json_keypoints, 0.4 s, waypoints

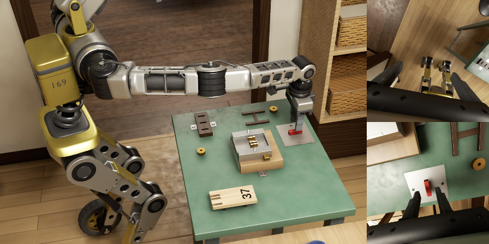R 574 -420 870, -1 1 -100, 28 96 0, 34. L 360 183 1136, 0 0 -100, 0 -100 0, 110. Camera -181 -1343 1873, 29 71 -64, 90 -43 -7
{"right": {"points": [575.0, -421.0, 989.7, 566.6, -446.3, 869.6, 581.9, -394.3, 869.8]}, "left": {"points": [359.5, 183.3, 1256.1, 359.7, 118.3, 1136.1, 359.7, 248.3, 1136.1]}}

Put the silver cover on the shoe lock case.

{"right": {"points": [574.2, -420.6, 958.8, 566.2, -446.3, 838.8, 582.0, -394.4, 838.9]}, "left": {"points": [359.5, 183.2, 1256.1, 359.8, 118.1, 1136.1, 359.6, 248.1, 1136.1]}}
